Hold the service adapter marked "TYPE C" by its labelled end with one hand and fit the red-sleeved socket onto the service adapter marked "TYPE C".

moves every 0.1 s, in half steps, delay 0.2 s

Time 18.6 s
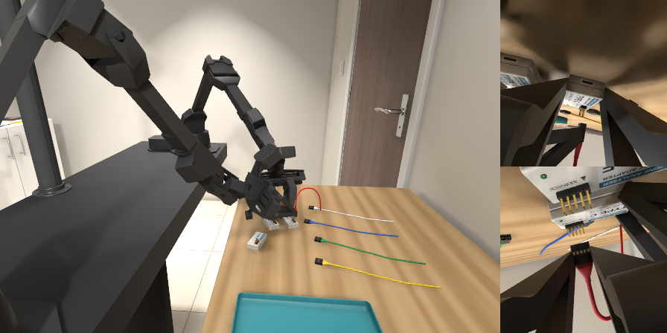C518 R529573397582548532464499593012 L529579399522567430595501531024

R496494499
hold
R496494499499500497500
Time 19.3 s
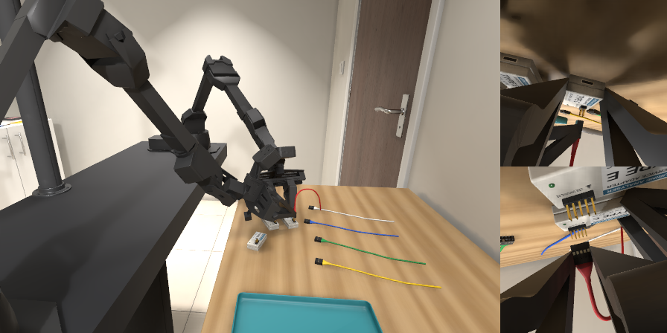C518 R528573397582548531464500593012 L529579399522567430595501531024

hold
R503490505503502497500
R504488508505502497500
R505490510
R505492510
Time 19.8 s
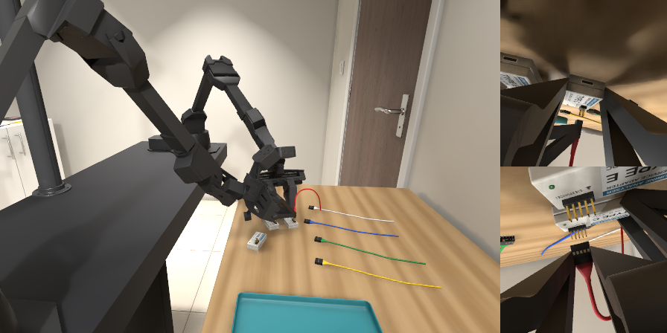C518 R528573397582548531465500594012 L529579399522567430595501531024

R506494508
R505496506503500499500
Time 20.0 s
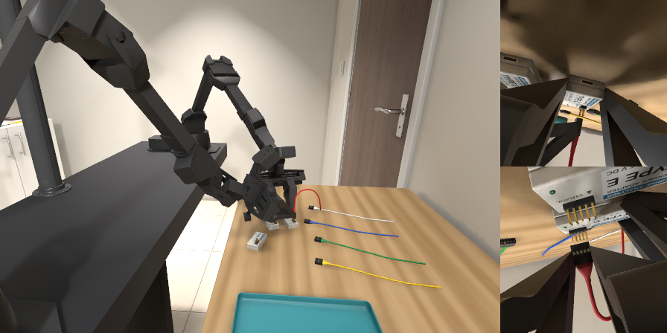C518 R528574397582548531465500594012 L529579399522567430595501531024

R502502501500498500500
R499508497497496501500
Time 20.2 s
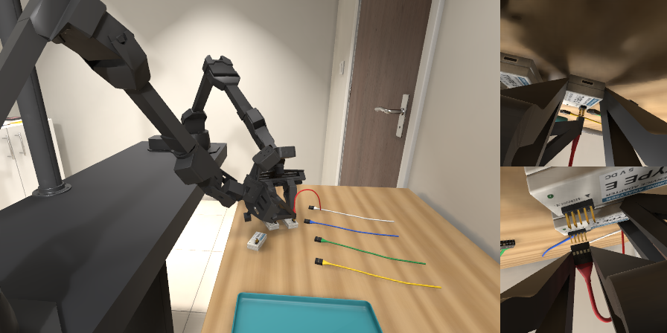C518 R528574397582548531465499594012 L529579399522567430595501531024

R499506502499500502500
R501506504500504500500
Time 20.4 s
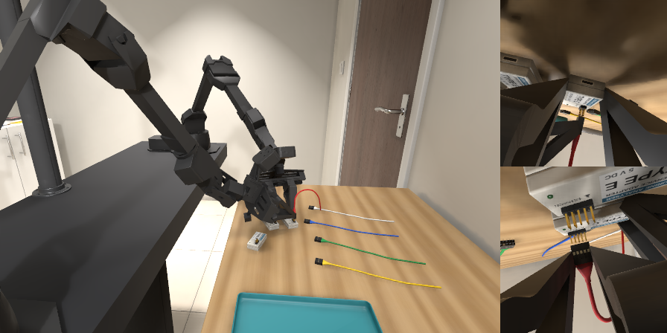C518 R528574397582548531465499594012 L529579399522567430595501531024

R500508500499504502500
R497512497499502502500
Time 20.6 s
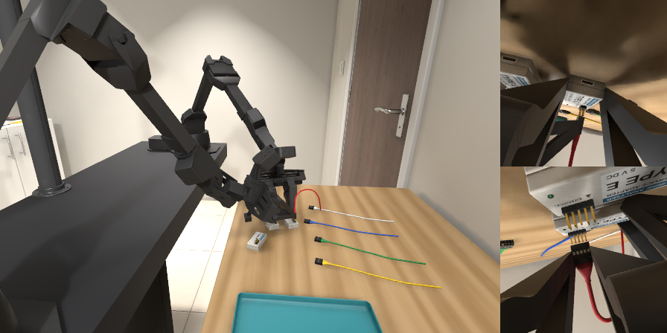C518 R528574397582548531464500593012 L529579399522567430595501531024

R497512495499500504500
hold
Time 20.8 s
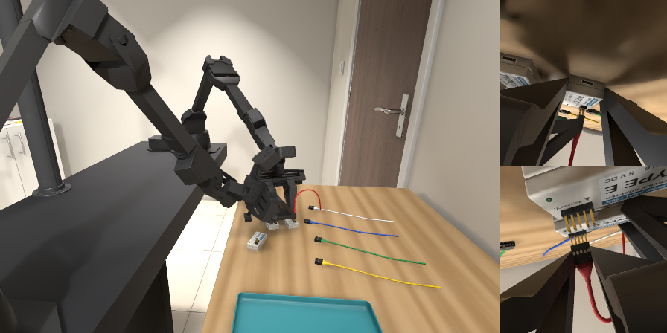C518 R528574397582548530466499594012 L529579399522567430595501531024

hold
R499514497496500505500
R499518497495500509500
R497528495495500511500
R495538490496502511500
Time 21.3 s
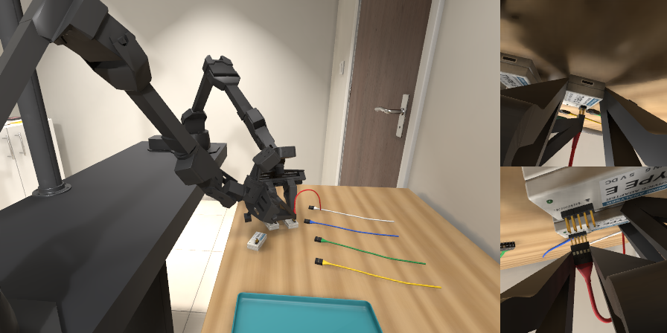C518 R528574397582548531465499594012 L529579399522567430595501531024

R491548487496502511500
R488558484494502513500 L501492496
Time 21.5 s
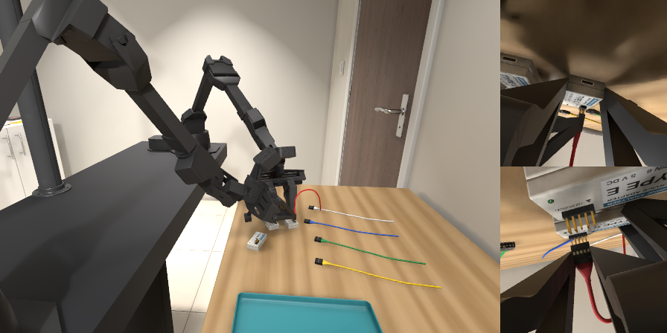C518 R528575397582549530465501594012 L529579399522567430595501531024

R487564481
R486568479491502514500
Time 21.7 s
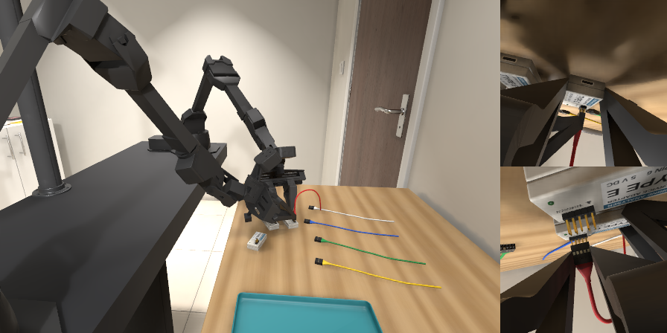C518 R528575397581550530465500594012 L529579399522567430595501531024

R486568479
hold
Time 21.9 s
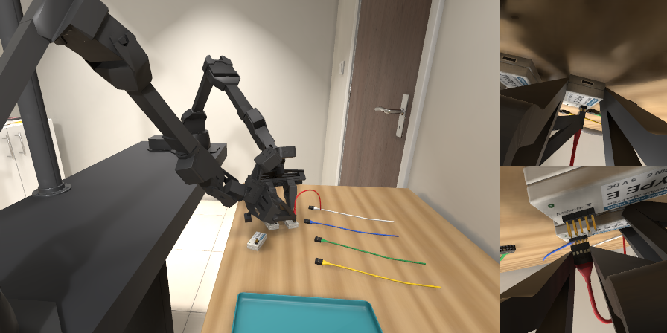C518 R528575397581550530465500594012 L529579399522567430595501531024

hold
R497530491496502505500
R504498501503502499500
R512466508506502494500
R517442514511502491500
R517436514
R517440514
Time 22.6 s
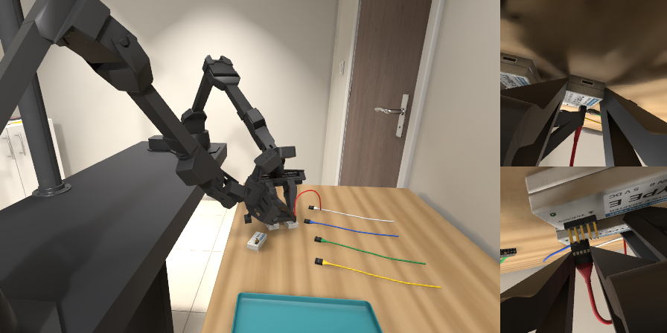C518 R528576397581550530465500594012 L529579399522567430595501531024

R511454512508500494500
R507466511506500495500
R505470510
hold
hold
R505470510506500495518 L501492498499500497518
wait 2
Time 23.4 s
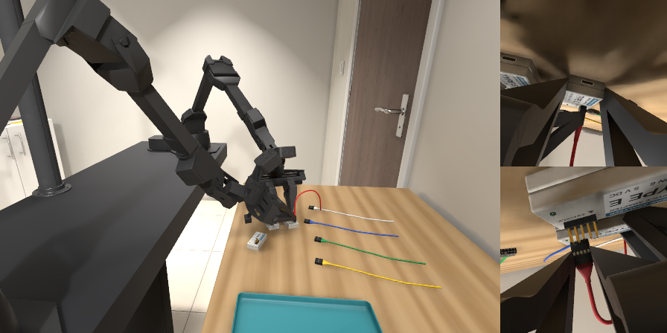C518 R528576397581550530465500594012 L529579399522567430595501531024

L501492498498500499500
R505466510 L501486498
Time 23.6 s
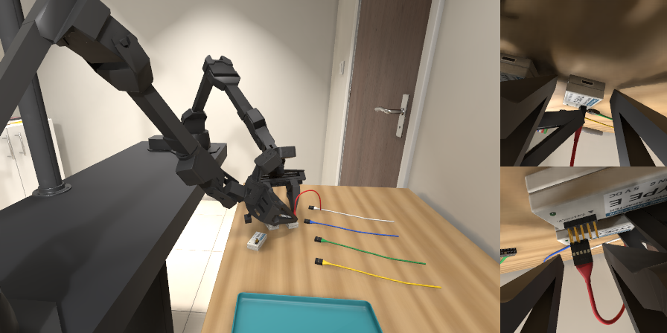C518 R528576397581550530465500594030 L529579399523567430595500531042

R500454508 L504456501496500499500
R492436506508500494500 L504422508493500496500
R479412500509500492500 L499394529497500497500
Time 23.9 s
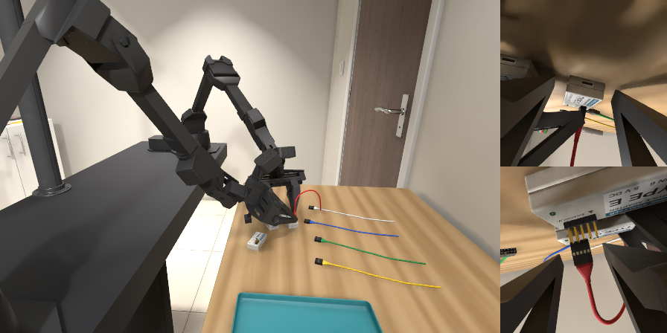C518 R528576397581550530466500594030 L529579399523567430595500531042

R468390496 L492374554503500497500
R460376494 L481370576511502499500
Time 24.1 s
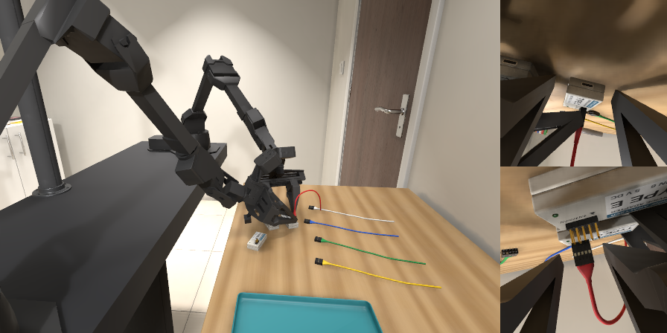C518 R528576397581550529466500594030 L528579400522568430595501531042

R456372493 L472386592517502499500
R458376493 L470404596517502499500
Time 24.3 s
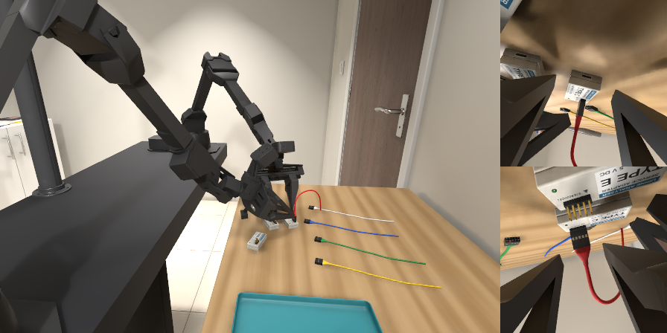C518 R526571396582549530466500594030 L527574404521570432595502532042

R464384493 L475418588513502498500
R472400496 L485430569508502496500
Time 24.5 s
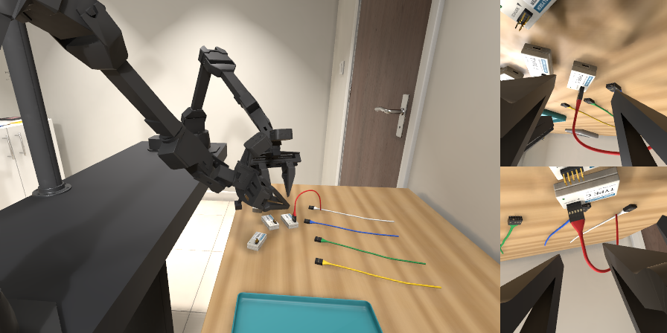C518 R522564396582549530466500594030 L525568411520574436595502532042

R480418496 L492440548503502497500
R488438498508500496500
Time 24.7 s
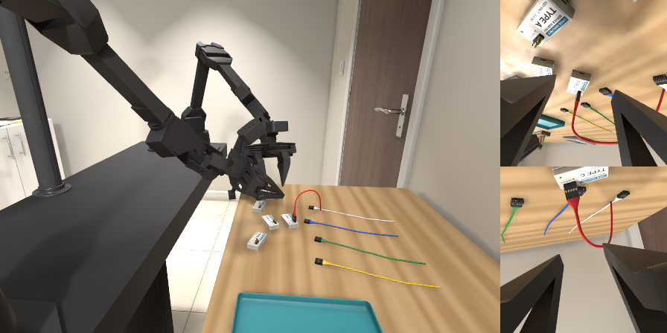C518 R519558395582548530466500594030 L522565418519578440595501531042

R494452500
L503456503
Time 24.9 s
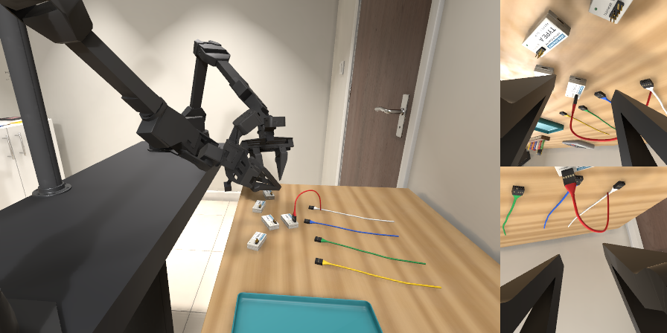C518 R518553394582548530466500594030 L521563423518580443595501531042

hold
hold
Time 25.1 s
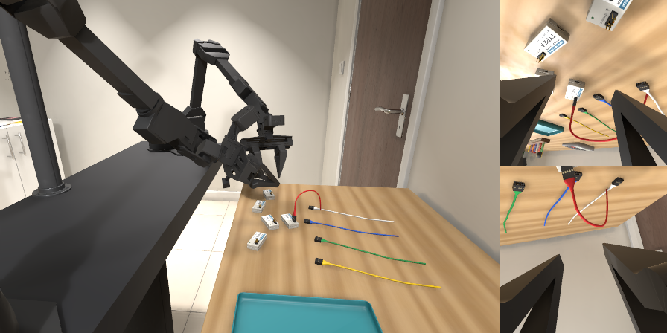C518 R517552394582548530466500594030 L521563424517581443595501530042

hold
hold
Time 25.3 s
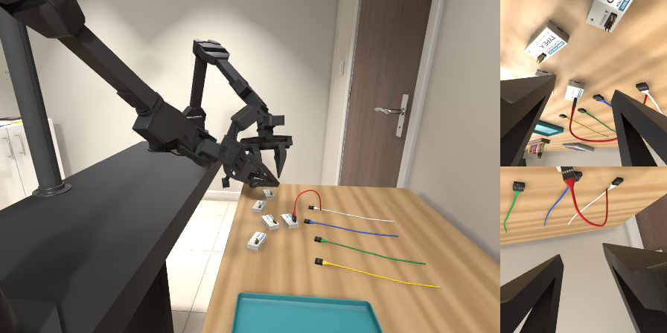C518 R517552394582548530466500594030 L521563424517581443595501530042

hold
hold
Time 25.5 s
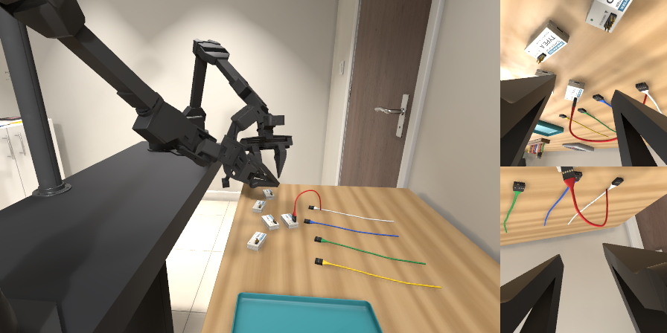C518 R517552394582548530466500594030 L521563424517581443595501530042

hold
hold
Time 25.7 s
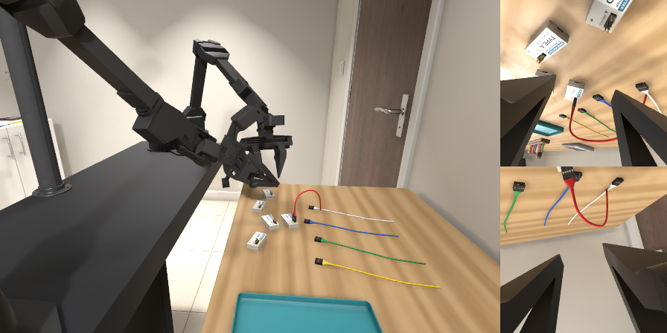C518 R517552394582548530466500594030 L521563424517581444595501530042

hold
hold
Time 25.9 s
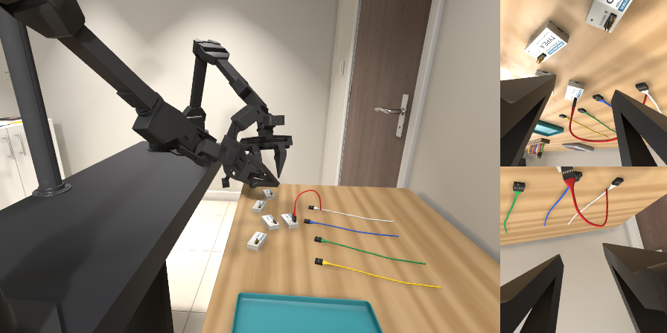C518 R517552394582548530466500594030 L521563424517581444595501530042

done
